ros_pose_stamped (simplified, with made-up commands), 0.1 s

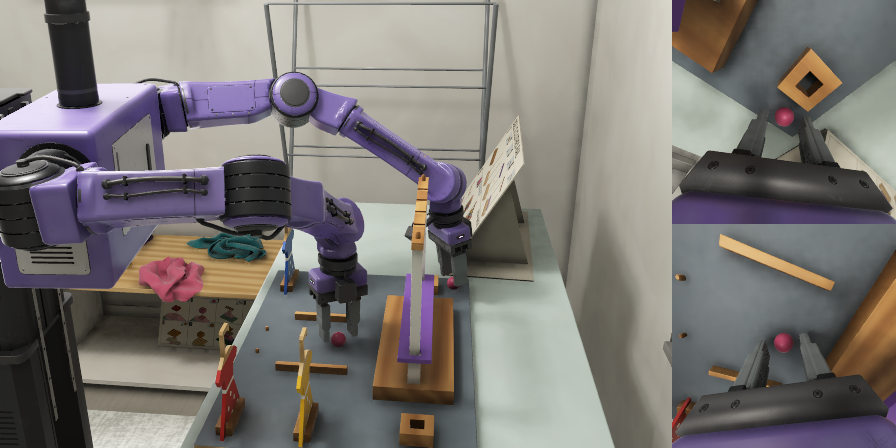R 451 50 43, 0 0 -100, 90 43 -1, 44. L 680 286 45, 15 7 -99, -42 91 0, 44. Base. Camera 521 -1157 740, -5 93 -37, 100 5 -1
right_pose: {position: {x: 0.4509, y: 0.0499, z: 0.0431}, orientation: {x: -0.536, y: -0.844, z: 0.003, w: 0.001}}
right_gripper: {position: 0.0442}
left_pose: {position: {x: 0.6800, y: 0.2863, z: 0.0454}, orientation: {x: -0.216, y: 0.973, z: 0.019, w: 0.082}}
left_gripper: {position: 0.0441}
base: {forward: 0.0000, left: 0.0000, turn_left: 0.000}

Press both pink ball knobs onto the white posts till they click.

right_pose: {position: {x: 0.4509, y: 0.0499, z: 0.0261}, orientation: {x: -0.535, y: -0.845, z: 0.002, w: 0.000}}
left_pose: {position: {x: 0.6821, y: 0.2882, z: 0.0294}, orientation: {x: -0.216, y: 0.973, z: 0.019, w: 0.084}}
base: {forward: 0.0001, left: 0.0000, turn_left: 0.000}
